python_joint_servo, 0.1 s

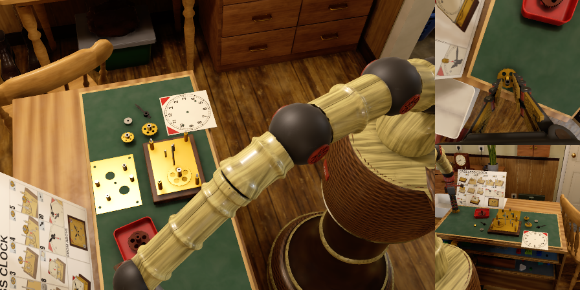R joints -33 60 17 50 0 53 -97, 688 426 64, 0 -1 -100, -76 -65 1, 25. Torso joints 385. Base. Camera 557 718 1220, -3 -57 -82, -100 1 3
arm.servo_j([-0.575, 1.044, 0.291, 0.875, -0.004, 0.930, -1.701])
arm.gripper.move(0.025)
torso.move(0.385)
base.move(0.000, 0.000, 0.000)

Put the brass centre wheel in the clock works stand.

arm.servo_j([-0.574, 1.059, 0.295, 0.869, -0.005, 0.913, -1.702])
arm.gripper.move(0.000)
